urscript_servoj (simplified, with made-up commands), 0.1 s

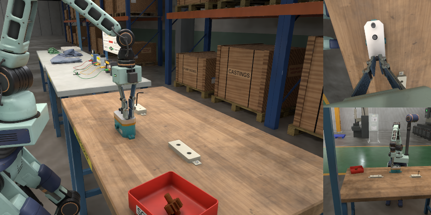R joints 25 16 18 114 -7 51 -118, 443 -69 100, -1 0 -100, 91 41 -1, 13. Torso joints 324. Base. Camera 373 -1008 431, 20 93 -31, 98 -21 0
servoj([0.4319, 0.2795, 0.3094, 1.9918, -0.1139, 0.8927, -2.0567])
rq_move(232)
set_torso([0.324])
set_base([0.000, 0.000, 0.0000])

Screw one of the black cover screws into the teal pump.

servoj([0.3545, 0.2744, 0.2214, 1.9913, -0.0821, 0.8893, -1.5712])
rq_move(242)
